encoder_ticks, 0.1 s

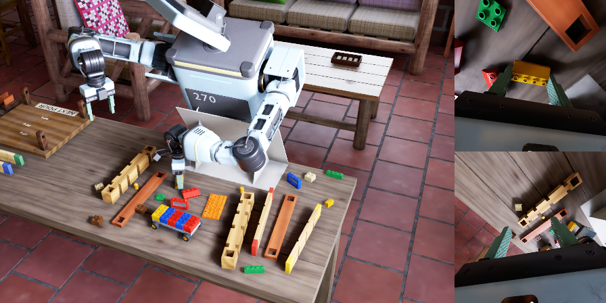R joints 148 69 -108 123 107 -97 -10, 385 -335 309, 1 -3 -100, -88 47 -2, 75. L joints 90 2 -98 103 66 -86 40, 314 -71 25, 0 -1 -100, -89 -46 1, 63. Torso joints 442. Base. Camera 1609 741 1244, -74 -34 -58, -41 91 -2
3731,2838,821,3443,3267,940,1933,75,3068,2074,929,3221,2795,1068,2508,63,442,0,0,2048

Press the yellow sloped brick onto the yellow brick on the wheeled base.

3732,2838,821,3443,3268,940,1933,75,3101,2077,957,3205,2835,1058,2433,53,441,0,0,2048
